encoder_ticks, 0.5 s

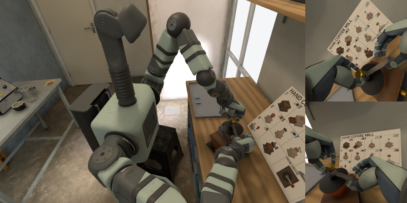R joints 102 29 65 114 5 21 -9, 473 104 186, -16 83 -53, 98 19 2, 30, tips 13 18 105, 18 61 105, 3 61 105, -10 61 102. L joints 159 9 29 130 41 -2 27, 454 176 213, -1 1 -100, -94 -35 1, 12, tips 14 -22 104, 13 -57 106, 5 -37 58, -8 -34 52. Torso joints 727. Base. Camera 328 -438 780, -30 74 -61, 95 29 -12
3206,2374,2786,3341,2108,2285,1941,30,13,18,105,18,61,105,3,61,105,-10,61,102,3856,2154,2380,3526,2518,2027,2355,12,14,-22,104,13,-57,106,5,-37,58,-8,-34,52,727,0,0,2048

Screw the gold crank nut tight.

3206,2375,2786,3340,2107,2284,1941,30,13,18,104,18,61,105,3,61,105,-10,62,102,3859,2447,2255,3483,2232,1953,1507,0,13,-32,101,14,-45,102,5,-37,54,-8,-34,49,727,0,0,2048
